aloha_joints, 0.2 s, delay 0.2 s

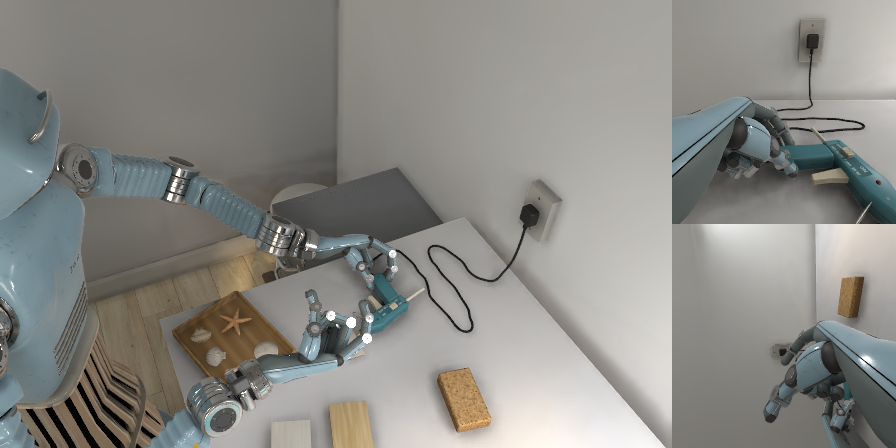R joints 25 33 -22 120 21 -20 149, 576 -10 251, 13 81 57, 93 10 -35, 41, tips 17 44 128, 17 134 128, 7 69 81, -9 63 72, -21 61 63. L joints 28 49 -29 104 -1 -53 108, 656 239 25, 42 -49 -77, -81 -58 -8, 25, tips 16 -70 128, 25 -111 127, 7 -112 127, -10 -64 58, -22 -62 51. Torso joints 291. Camera 593 -627 1043, -2 71 -70, 100 4 1
[0.493, 0.862, -0.508, 1.823, -0.010, -0.918, 1.882, 0.23, 0.016, -0.070, 0.128, 0.025, -0.111, 0.127, 0.007, -0.112, 0.127, -0.010, -0.064, 0.058, -0.022, -0.062, 0.051, 0.438, 0.573, -0.383, 2.097, 0.362, -0.341, 2.608, 0.38, 0.017, 0.044, 0.128, 0.017, 0.134, 0.128, 0.007, 0.069, 0.081, -0.009, 0.063, 0.072, -0.021, 0.061, 0.063, 0.291]

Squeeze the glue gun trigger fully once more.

[0.494, 0.863, -0.508, 1.823, -0.007, -0.919, 1.881, 0.27, 0.016, -0.068, 0.127, 0.026, -0.115, 0.127, 0.007, -0.115, 0.127, -0.010, -0.064, 0.058, -0.021, -0.062, 0.052, 0.438, 0.573, -0.383, 2.097, 0.362, -0.341, 2.607, 0.37, 0.016, 0.044, 0.128, 0.017, 0.134, 0.128, 0.007, 0.069, 0.081, -0.009, 0.062, 0.071, -0.020, 0.061, 0.062, 0.291]
